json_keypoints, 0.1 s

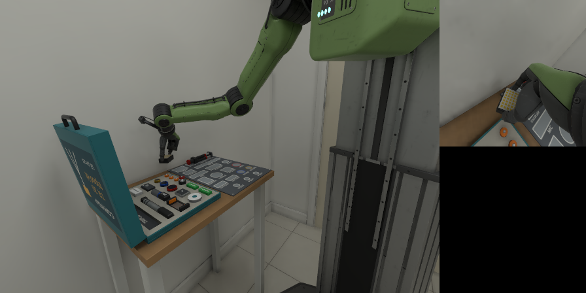R 407 -555 898, 22 -13 -97, -58 -82 -2, 35, tips 14 12 124, 15 79 125, 6 45 63, -10 43 55. Base. Camera 501 303 1159, -36 -89 -27, -92 39 -6
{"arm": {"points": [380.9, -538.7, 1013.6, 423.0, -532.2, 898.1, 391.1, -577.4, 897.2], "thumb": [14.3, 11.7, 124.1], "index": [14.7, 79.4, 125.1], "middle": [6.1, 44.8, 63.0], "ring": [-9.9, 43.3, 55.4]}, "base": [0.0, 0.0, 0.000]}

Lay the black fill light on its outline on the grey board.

{"arm": {"points": [363.6, -547.5, 1005.1, 400.0, -555.7, 889.3, 371.9, -584.7, 889.6], "thumb": [15.0, 26.8, 122.2], "index": [16.1, 64.3, 123.1], "middle": [6.1, 44.8, 62.9], "ring": [-9.9, 43.4, 55.3]}}
